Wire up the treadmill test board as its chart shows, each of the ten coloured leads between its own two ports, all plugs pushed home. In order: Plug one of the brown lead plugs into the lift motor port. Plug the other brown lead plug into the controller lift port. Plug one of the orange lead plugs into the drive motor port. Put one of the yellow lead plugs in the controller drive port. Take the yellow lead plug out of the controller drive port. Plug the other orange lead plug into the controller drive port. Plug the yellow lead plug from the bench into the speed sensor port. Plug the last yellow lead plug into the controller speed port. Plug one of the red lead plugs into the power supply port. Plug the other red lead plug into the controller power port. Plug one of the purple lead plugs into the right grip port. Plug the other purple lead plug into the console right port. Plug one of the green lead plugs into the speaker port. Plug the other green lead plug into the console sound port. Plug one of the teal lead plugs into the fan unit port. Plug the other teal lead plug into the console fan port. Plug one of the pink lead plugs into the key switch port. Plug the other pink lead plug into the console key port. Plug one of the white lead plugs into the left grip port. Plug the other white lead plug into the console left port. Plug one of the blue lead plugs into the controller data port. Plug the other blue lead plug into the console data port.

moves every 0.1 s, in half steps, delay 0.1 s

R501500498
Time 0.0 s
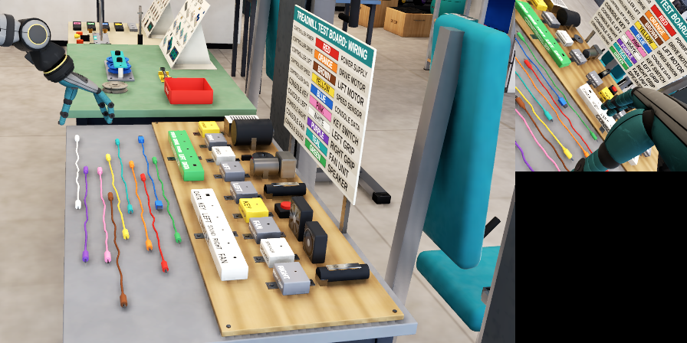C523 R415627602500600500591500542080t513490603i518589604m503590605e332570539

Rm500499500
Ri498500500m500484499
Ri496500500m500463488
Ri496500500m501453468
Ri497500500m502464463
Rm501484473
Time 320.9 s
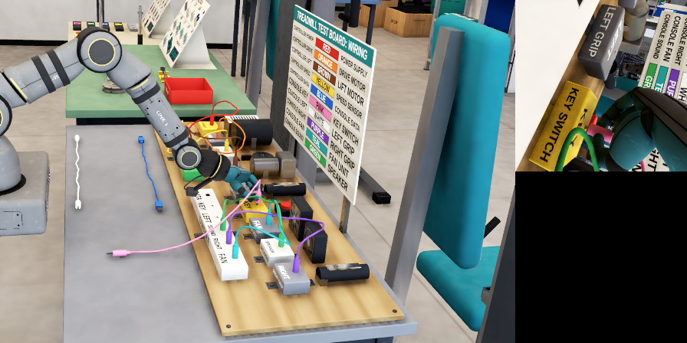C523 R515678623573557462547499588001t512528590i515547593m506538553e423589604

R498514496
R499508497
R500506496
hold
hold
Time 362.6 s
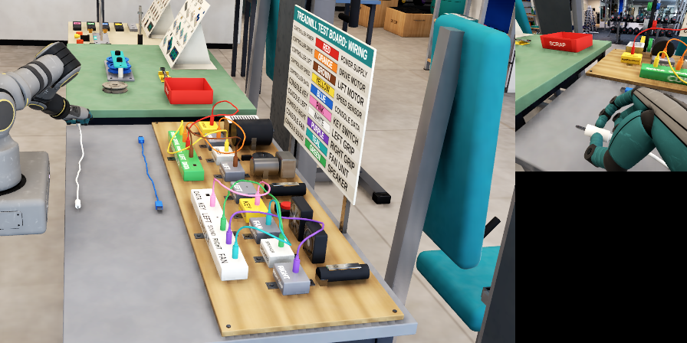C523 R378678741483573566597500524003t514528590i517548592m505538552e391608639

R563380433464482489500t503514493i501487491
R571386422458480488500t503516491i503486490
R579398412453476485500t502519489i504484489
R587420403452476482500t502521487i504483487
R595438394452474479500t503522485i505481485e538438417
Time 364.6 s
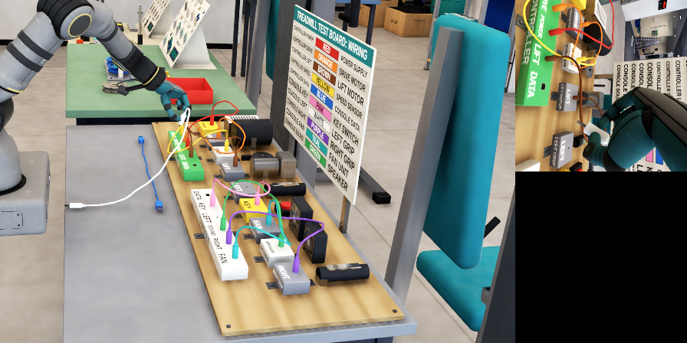C523 R467644661547581464561500579003t516528591i515547592m505538552e410567589

R639514425474478462500
R638518424478482467500e538532477
R636526427484484473500e546544475
R626544435490490482500e553556476
R611566447496494488500e557570484
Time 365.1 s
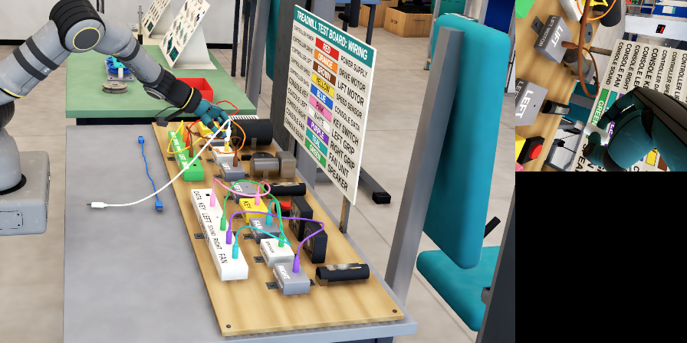C523 R496647646569561461549501587002t516528591i515548592m505538552e417572585

R586590464e558580494
R561606482e556588502
R534606498501498498500e546584510
R515596510e535576512
R499572521
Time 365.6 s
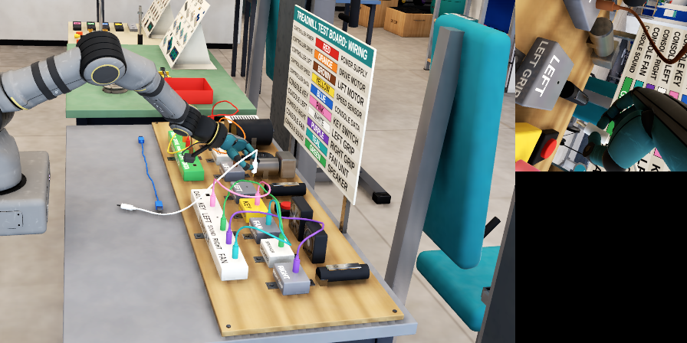C523 R511664640572558461548501588002t516528591i515548592m505538552e428588584

R491548530t501520486i504482486
R487524536t500516490i503485490
R485510535t499512493i502489493m500500499
R488500530t500510494i502490494
R490498520
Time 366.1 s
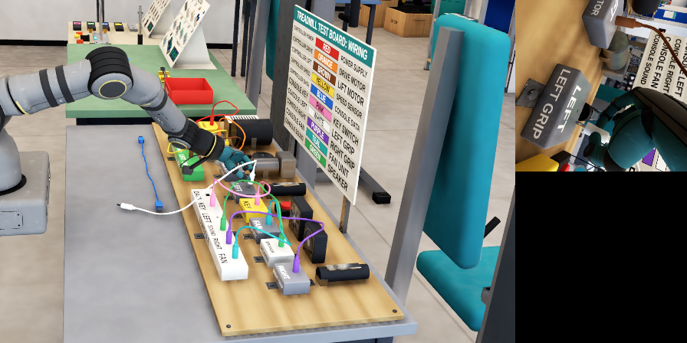C523 R510674646572557461547500588002t515528591i518548592m506538552e431596588

Rm500500501
R498498503
hold
hold
hold
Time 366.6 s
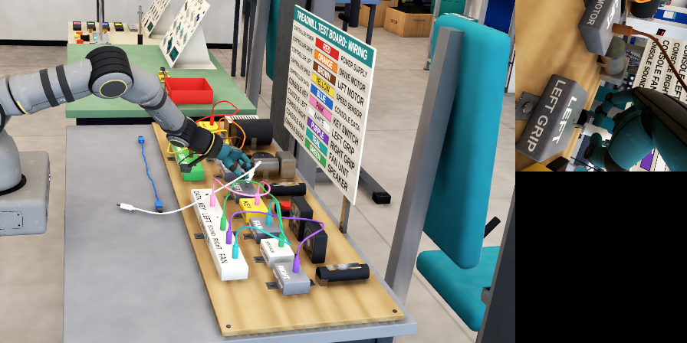C523 R509674648572558461547500588002t515527591i521547592m505538552e430597590

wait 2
Rt503511494
R498500499
hold
Ri497490492
hold
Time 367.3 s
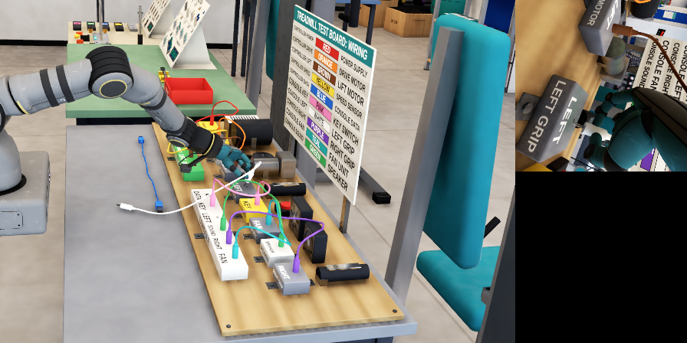C523 R509674648572558461547500588003t515527591i521547592m505538553e430597590

hold
Ri502491495
hold
hold
R501498498493500500500
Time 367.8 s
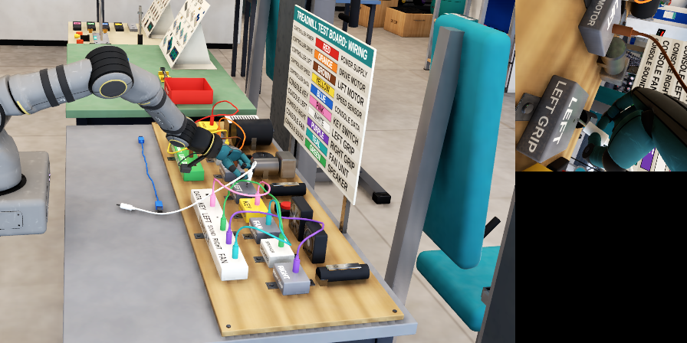C523 R509674648572558461547500588003t516527591i515547592m505538553e430597590

R503500499487500499500
R502502501481500497500
R502504501481500497500
R499508502485500498500
R497510501
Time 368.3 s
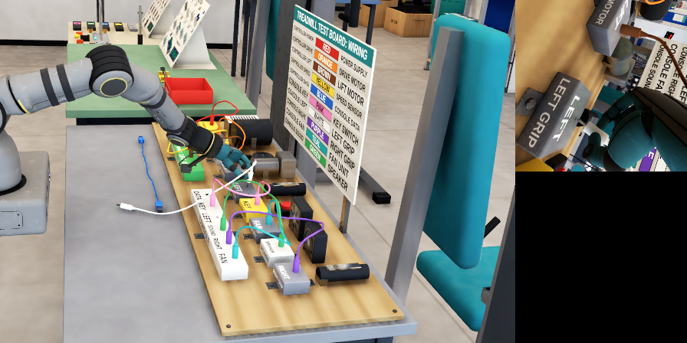C523 R509674648573554457547506588003t516527591i515548592m505538553e430597593

R494510501
R493506503
Rt502512493i502490494
Rt502515492i503488493
R498502499t502517491i503486491
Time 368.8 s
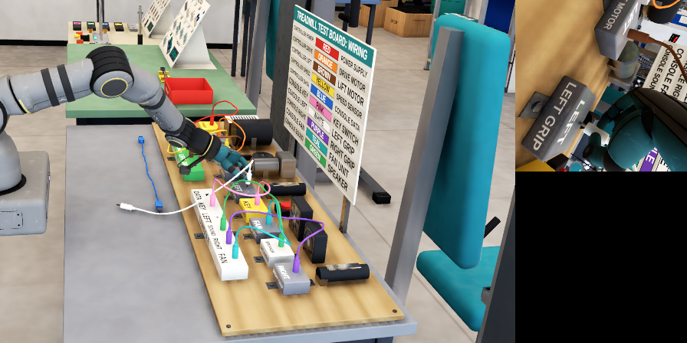C523 R508676649573551455547510587003t516527591i515548592m505538553e430598595

Rt503519489i504484489
Rt503521487i504483487
Rt503522485i505481485
R499506497
R498510499
